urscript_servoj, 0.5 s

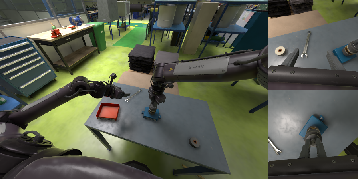R joints 120 0 -133 87 -49 32 -134, 507 -2 148, 0 0 -100, -75 -66 0, 15. L joints 14 69 -16 128 -49 -27 -90, 515 212 198, 69 -32 -65, -42 -91 0, 76. Torso joints 754. Base. Camera 133 25 647, 67 20 -72, 29 -96 0
servoj([2.0890, -0.0030, -2.3176, 1.5117, -0.8487, 0.5565, -2.3387]) # right
rq_move(219) # right
servoj([0.2408, 1.2010, -0.2840, 2.2396, -0.8639, -0.4634, -1.5762]) # left
rq_move(79) # left
set_torso([0.754])
set_base([0.000, 0.000, 0.0000])

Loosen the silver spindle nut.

servoj([2.1118, -0.0177, -2.3480, 1.5270, -0.8020, 0.5625, -2.4922]) # right
rq_move(185) # right
servoj([0.2408, 1.2011, -0.2839, 2.2411, -0.8647, -0.4643, -1.5748]) # left
